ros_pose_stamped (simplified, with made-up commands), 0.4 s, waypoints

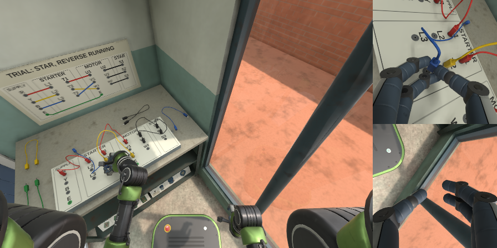R 194 -221 695, 43 -6 -90, 89 -16 43, 24, tips 0 -21 145, 12 20 147, -12 20 146. L 374 369 872, 11 74 -66, 93 15 32, 0, tips 0 7 143, 12 -14 148, -12 4 144. Base. Head 0 53. Camera 104 0 1551, 61 0 -80, 0 -100 0
right_pose: {position: {x: 0.1935, y: -0.2212, z: 0.6952}, orientation: {x: 0.748, y: 0.625, z: 0.147, w: 0.165}}
right_gripper: {position: 0.0236}
right_thumb: {thumb_x: 0.0000, thumb_y: -0.0209, thumb_z: 0.1454}
right_index: {index_x: 0.0115, index_y: 0.0195, index_z: 0.1467}
right_middle: {middle_x: -0.0115, middle_y: 0.0200, middle_z: 0.1465}
left_pose: {position: {x: 0.3744, y: 0.3689, z: 0.8724}, orientation: {x: -0.543, y: -0.733, z: -0.363, w: 0.192}}
left_gripper: {position: 0.0000}
left_thumb: {thumb_x: 0.0000, thumb_y: 0.0071, thumb_z: 0.1428}
left_index: {index_x: 0.0115, index_y: -0.0140, index_z: 0.1483}
left_middle: {middle_x: -0.0115, middle_y: 0.0040, middle_z: 0.1438}
base: {forward: 0.0000, left: 0.0000, turn_left: 0.000}
head: {pan: 0.000, tilt: 0.921}

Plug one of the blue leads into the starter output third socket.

right_pose: {position: {x: 0.1939, y: -0.2212, z: 0.6950}, orientation: {x: 0.749, y: 0.625, z: 0.147, w: 0.164}}
right_gripper: {position: 0.0240}
right_thumb: {thumb_x: 0.0000, thumb_y: -0.0212, thumb_z: 0.1454}
right_index: {index_x: 0.0115, index_y: 0.0198, index_z: 0.1468}
right_middle: {middle_x: -0.0115, middle_y: 0.0205, middle_z: 0.1468}
left_pose: {position: {x: 0.3789, y: 0.3691, z: 0.8651}, orientation: {x: -0.501, y: -0.755, z: -0.322, w: 0.275}}
left_thumb: {thumb_x: 0.0000, thumb_y: -0.0022, thumb_z: 0.1387}
left_index: {index_x: 0.0115, index_y: 0.0038, index_z: 0.1412}
left_middle: {middle_x: -0.0115, middle_y: 0.0088, middle_z: 0.1414}
base: {forward: 0.0000, left: 0.0001, turn_left: 0.000}
